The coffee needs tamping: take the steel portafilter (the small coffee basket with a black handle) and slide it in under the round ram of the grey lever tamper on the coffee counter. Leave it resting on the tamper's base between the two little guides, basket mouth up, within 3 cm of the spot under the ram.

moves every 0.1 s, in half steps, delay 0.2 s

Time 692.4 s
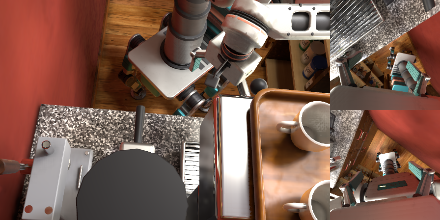C565 R497639429500600500433500575144e469604503 L551692350500600500433500574144e635629361

hold
R500494500e496498496 L500494500
R502480502e490488493 L500478500e500472508
R502460502e487474491 L500460500e499446516
R500444500e489460491 L500444500e499428520
R498438500e491452491 L500438502e497424516
R498444498e489450491 L500444500e498432508
R500458498e488458493 L500458498e500450500
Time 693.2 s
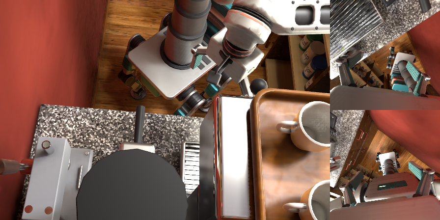C565 R497634429500600500433500575144e468601502 L551687350500600500433500574144e635623363

hold
hold
hold
hold
R500498500 L490502497498494504496
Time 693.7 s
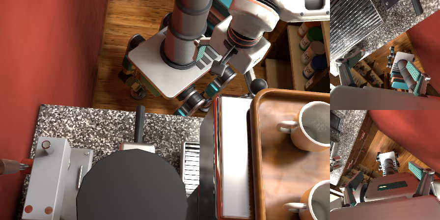C565 R497627429500600500433500575144e466594501 L551679350500600500433500574144e635614364

L477504491496488508489
L461508484495478514500
L451512479493470520483
L442512475491464525500
L440514474490462527490
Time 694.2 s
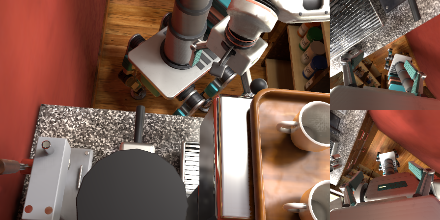C565 R497626429500600500433500575144e466594501 L548680349496600498429498570129e634613363

L438514472490460529500e496506492
L434514472490460529483e491504491
L428516470490460529500
L426516466490460529480
L424516467490460529500
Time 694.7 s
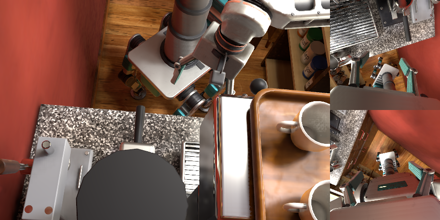C565 R497626429500600500433500575144e467594501 L536683344481598489414489550098e633614362

L426516468490460529484
L430516470490460529500
L432516470490460529500e458478505
L434514470490460529500e456486499
L436514472490462527500e455494491
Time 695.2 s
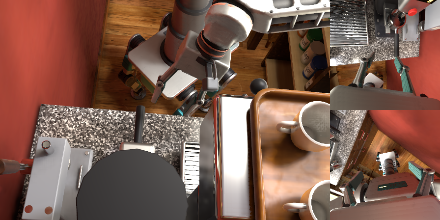C565 R497626429500600500433500575144e466593501 L523686338469592476407476527069e626611362

L446512475491468523500e461500486
L457510483493476518500e467504488
L473506490e481504491
L486502495498492508500
hold
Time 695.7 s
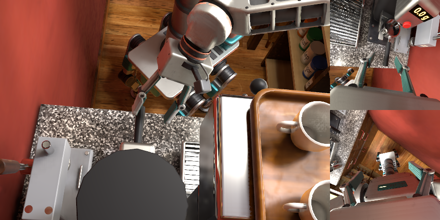C565 R497626429500600500433500575144e466593501 L512688333463585463407463508069e618609361

hold
hold
hold
L500506498496498504497e506508494
L498510498493496510491e513516487
L496518496489492521500
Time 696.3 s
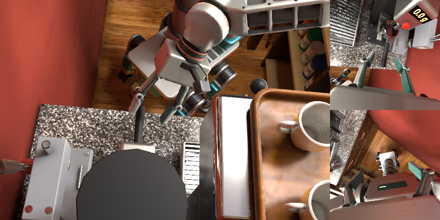C565 R497626429500600500433500575144e467594501 L511688332461584462408461506069e617609360

L494522494488490529488
L492526492486490533500
L490526493486490533493
L483534487489494525500
L475542481493496514496
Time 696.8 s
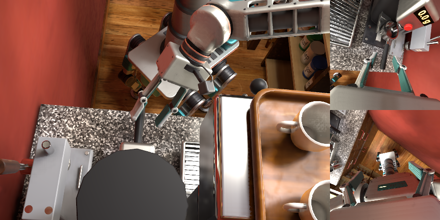C565 R497626429500600500433500575144e466594501 L510692331454576455413450505055e620613358

L470546476
L470542474
L479530481
hold
L496506496
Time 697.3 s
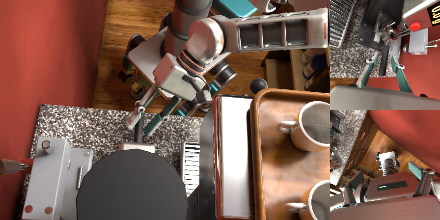C565 R497626429500600500433500575144e466594501 L506699328448569450419442505044e616618353

L500500498500500502460
L500500500500500500460
L500500500500500500460
L500500500500500500469
hold
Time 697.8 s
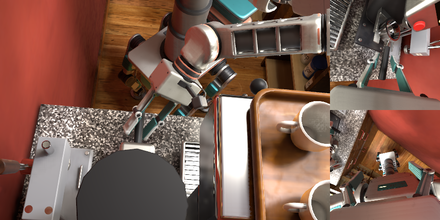C565 R497626429500600500433500575144e466594501 L505701326447569450419441505030e615619351

hold
L500498500
L500490504
L500482508
L500480508
hold
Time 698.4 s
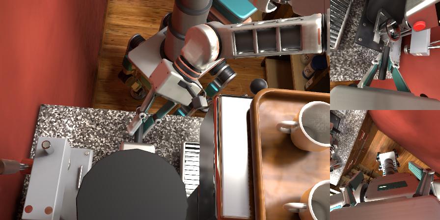C565 R497626429500600500433500575144e466594501 L505701327447569450419441504019e615619351

hold
L500494500
L500494500
hold
L500494502496500500500
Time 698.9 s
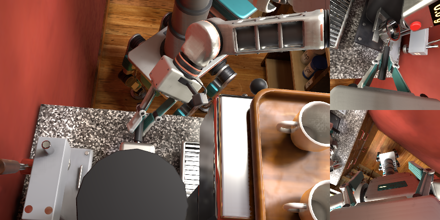C565 R497626429500600500433500575144e466594501 L505699327447569451419441504019e615617352

hold
L500498500
hold
L502498504
L505498524498506500500
L511496547496510500500
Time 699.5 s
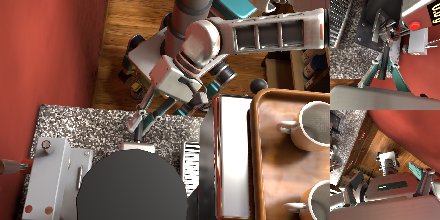C565 R497626429500600500433500575144e466594501 L504698328447569450419441505019e615617353

L516496573496516500500
L520498591496520500500
L516500601498524500500
L504504600498526500500e514504501
L469514580498530498500e477510487
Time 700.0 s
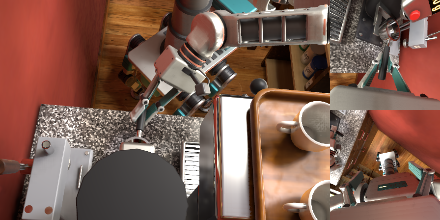C565 R497626429500600500433500575144e466594501 L506698336444568453420441510019e618617354

L427526554498530498500e440528466
L394542528498530498500e409550449
L374554510498526500500e390564445
L370564500498520502500e379564451
L372572496498514504500e372558464
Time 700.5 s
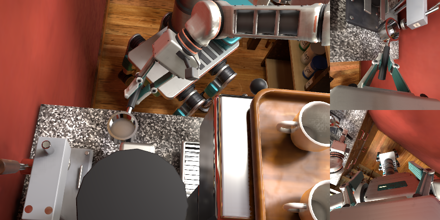C565 R497626429500600500433500575144e467594501 L500702350438569464422443525019e613620351

L381572485498510504500e378552475
L392570472e393550482
L415558449498498502500e417544489
L438544430498492502500e441538492
L459528422498488502500e464528494
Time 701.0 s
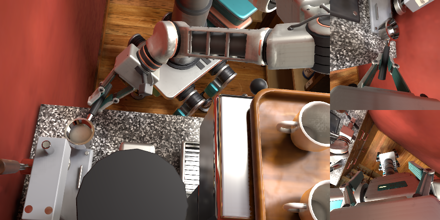C565 R497626429500600500433500575144e467593501 L476715349434569470425442533019e590630344

L473516423496488502500e478522495
L484510431496488502500e486516497
L488508441496490500500e490512497
L493510456
L496512472498496500500
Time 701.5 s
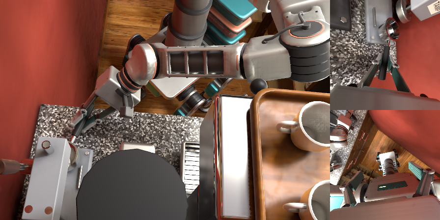C565 R497626429500600500433500575144e467594501 L467721335436569466424442528019e581635343

L497510484
hold
L500502498
hold
hold
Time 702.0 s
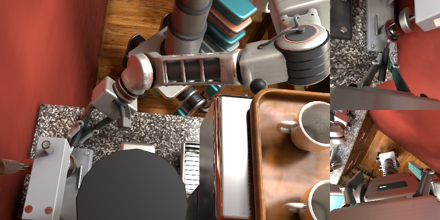C565 R497626429500600500433500575144e466593501 L466723330436568464423442527018e580637342

L500498500498500500500
hold
hold
hold
L500500500502500500514
hold
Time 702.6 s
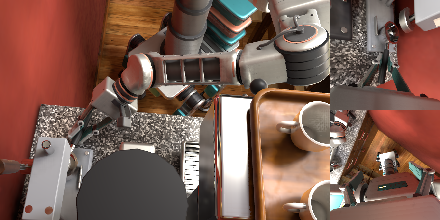C565 R497626429500600500433500575144e466594501 L466723330436568463423442527018e580637342

hold
L500500500
hold
L510490505502500500500
L523478513502500500512
L538454526502500498500
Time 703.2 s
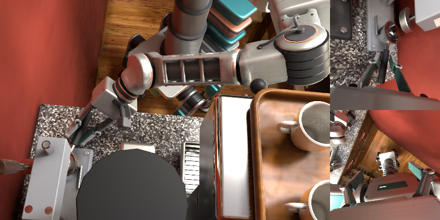C565 R497626429500600500433500575144e466594501 L466723330436568464423442527032e580637342

L548432535500500496523e553462509
L547412543497500488500e547446519
L541402546495500482522e535448522
L529406544495500478500e518446527
L520418539495500480500e507456524
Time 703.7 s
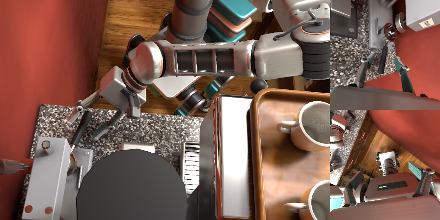C565 R497626429500600500433500575144e466594501 L472714334437569464422443527067e587631343

L514444529495500484500e501470516
L507468518
hold
hold
hold
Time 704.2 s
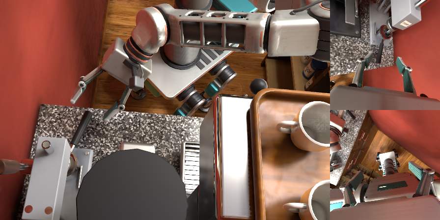C565 R497626429500600500433500575144e466593501 L476700341445575462416453528080e590624347

hold
hold
hold
hold
hold
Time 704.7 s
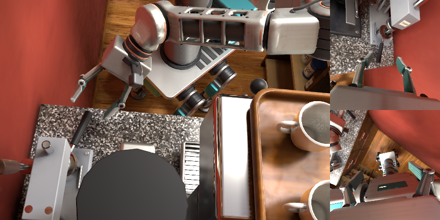C565 R497626429500600500433500575144e466593501 L476700341446575462416454528080e589623347

hold
hold
hold
hold
hold
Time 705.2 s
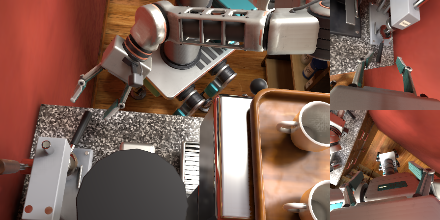C565 R497626429500600500433500575144e466593501 L476700341446575462416454528080e589623347

done
